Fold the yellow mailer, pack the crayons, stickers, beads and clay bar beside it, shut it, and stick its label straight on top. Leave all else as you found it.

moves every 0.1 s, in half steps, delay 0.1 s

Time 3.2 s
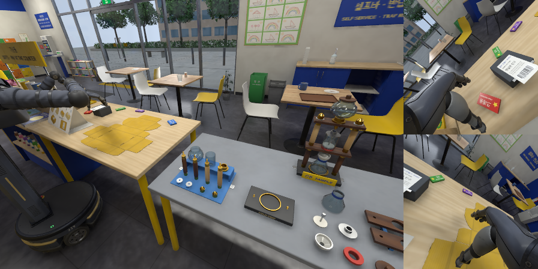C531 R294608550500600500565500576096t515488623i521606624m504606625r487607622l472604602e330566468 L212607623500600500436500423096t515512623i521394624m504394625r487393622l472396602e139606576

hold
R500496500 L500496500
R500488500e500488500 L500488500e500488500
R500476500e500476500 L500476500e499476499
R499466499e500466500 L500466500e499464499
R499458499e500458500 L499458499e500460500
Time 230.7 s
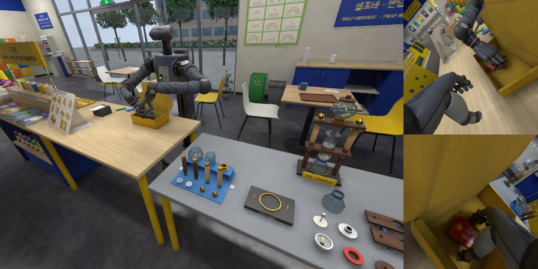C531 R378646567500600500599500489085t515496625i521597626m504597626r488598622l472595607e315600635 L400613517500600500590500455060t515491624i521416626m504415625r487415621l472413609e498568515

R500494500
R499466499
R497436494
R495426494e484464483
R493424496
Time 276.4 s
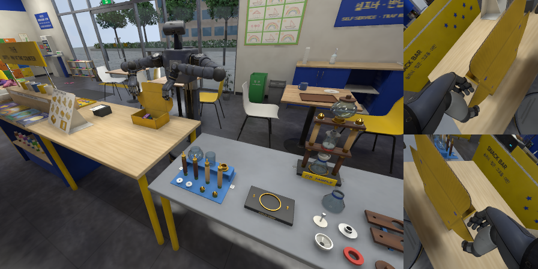C531 R359601598509598518499518402034t515522624i521571626m504571625r487572622l473574609e310559680 L431600563509598517577482561033t515477624i521429625m504429625r487429621l472426609e524559549

Rm500501500
Ri500503500m500501500
hold
Rt500504500i501495500m500496500r500495500l500497500 Lt500497500i500503500m500504500r500504500l501504500
Rt500505500i500495500r500494500l500496500 Lt500496500i500504500l501505500
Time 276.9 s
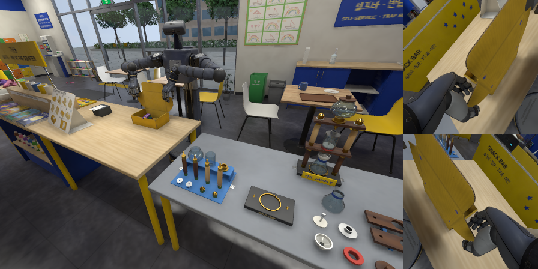C531 R360602598509598518499518402033t515523624i521571625m504571625r487571622l473574609e310559680 L431602563509598517577482561033t515477624i521429625m504429625r487429621l472426609e524559549

Rt500505500i500495500m500496500r500494500l500496500 Li500504500m500505500r500505500l500505500
Rt500504500i500495500m500496500r500494500l500495500 Lt500497500i500504500m500504500r500505500l500505500
R500500500t500504500i500495500m500496500r500494500l500495500 Lt500497500i500504500m500504500r500504500l500505500
R500502500500498500500t500504500i500495500m500496500r500494500l500495500 L500502500t500497500i500504500m500505500r500505500l500505500
Rt499504500i500495500m500496500r500494500l500494500 Lt500497500i500504500m500505500r500505500l500505500
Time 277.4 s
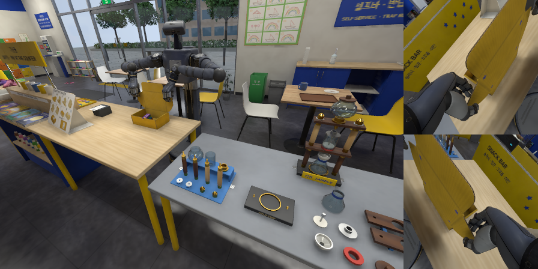C531 R359602597509598518499518402018t516530624i521562625m504564625r487561622l472566610e310559680 L431602563509598517577482561021t515472624i521436625m504436625r487436621l472435609e524559549

Rt499504500i500495500m500496500r500494500l500494500 Lt500497500i500505500m500505500r500505500l500505500
Rt500505500i500494500m500496500r500494499l500494500 L500500500500502500500t499496500i500505500m500505500r500505500l500506500
R500500500t500505500i500494500m500495500r500494499l500494500 Lt499496500i500505500m500505500r500505500l500506500
Rt500505500i500493500m500495500l500494500 Lt500496500i500505500m500505500r500505500l500506500
Rt500500499i500499499m500495500l500495500 Lt500496500i500505500m500505500r500505500
